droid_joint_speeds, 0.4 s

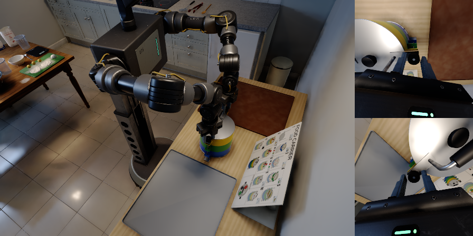R joints 109 21 -129 106 -55 9 -149, 509 -193 204, 0 0 -100, 63 78 0, 40. L joints 98 1 -110 83 -71 10 149, 536 30 204, 0 0 -100, 39 92 0, 38. Torso joints 880. Base. Camera 655 -761 1013, -31 59 -75, 91 40 -7

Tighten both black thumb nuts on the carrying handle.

[0.00, 0.00, 0.00, 0.00, 0.00, 0.00, 0.04, 1.00, 0.00, -0.01, -0.01, -0.01, 0.01, 0.01, -0.04, 1.00, 0.000, 0.000, 0.000, 0.000]
